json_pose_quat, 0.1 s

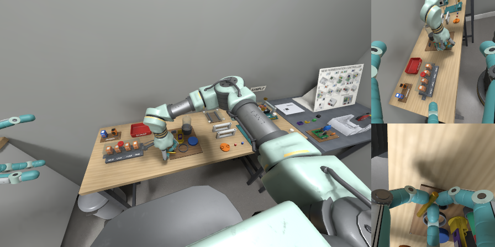R 463 -50 34, -3 -11 -99, 95 -31 0, 10, tips 0 -15 132, 10 7 131, -11 6 131. L 378 278 323, 33 -85 -42, -91 -41 9, 142, tips 0 82 147, 71 -41 147, -71 -41 147. Base. Camera 104 -23 583, 68 -23 -70, -31 -95 0
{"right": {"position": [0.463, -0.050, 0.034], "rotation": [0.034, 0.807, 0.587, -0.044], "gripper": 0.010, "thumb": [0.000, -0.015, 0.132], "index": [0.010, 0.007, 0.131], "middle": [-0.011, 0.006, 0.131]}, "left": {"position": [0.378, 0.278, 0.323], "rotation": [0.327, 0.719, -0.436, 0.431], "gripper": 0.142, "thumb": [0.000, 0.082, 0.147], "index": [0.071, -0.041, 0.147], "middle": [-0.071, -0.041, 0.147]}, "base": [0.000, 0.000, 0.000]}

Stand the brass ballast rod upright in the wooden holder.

{"right": {"position": [0.465, -0.051, 0.038], "rotation": [0.018, 0.811, 0.584, -0.011], "gripper": 0.000, "thumb": [0.000, -0.010, 0.129], "index": [0.010, 0.004, 0.130], "middle": [-0.010, 0.003, 0.129]}, "left": {"rotation": [0.326, 0.719, -0.437, 0.431]}}
